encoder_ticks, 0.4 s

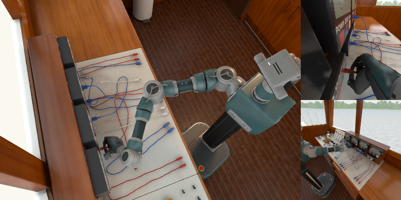R joints 77 34 -87 70 -142 106 -15, 669 -318 880, 49 -27 -83, -50 -87 -1, 0, tips 14 37 105, 18 59 108, 6 45 63, -10 43 56, -22 42 51. Torso joints 645. Base. Camera 745 -10 1985, -35 -30 -89, -76 64 8
2923,2434,1060,2845,436,3250,1876,0,14,37,105,18,59,108,6,45,63,-10,43,56,-22,42,51,645,0,0,2048

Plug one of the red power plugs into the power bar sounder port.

2927,2423,1054,2817,439,3240,1875,0,23,66,81,26,28,81,6,45,63,-10,44,56,-21,41,51,646,0,0,2048
